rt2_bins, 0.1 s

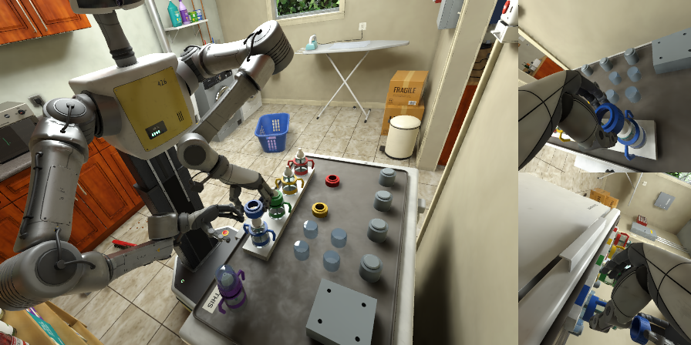R 418 -89 52, 94 16 -30, -17 99 0, 78, tips 11 4 134, 25 98 136, 7 97 136, -11 98 131. L 516 -71 183, 0 0 -100, -78 -63 0, 46, tips 14 -20 134, 25 -82 135, 6 -83 135, -12 -76 132. Base. Camera 860 -409 658, -53 60 -60, 81 56 -16

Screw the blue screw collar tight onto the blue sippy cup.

0 132 129 128 128 128 128 64 128 128 128 128 128 128 128 128 128 128 128 128 127 128 126 128 128 128 179 130 119 125 128 133 127 128 130 127 128 128 128 128 128 128
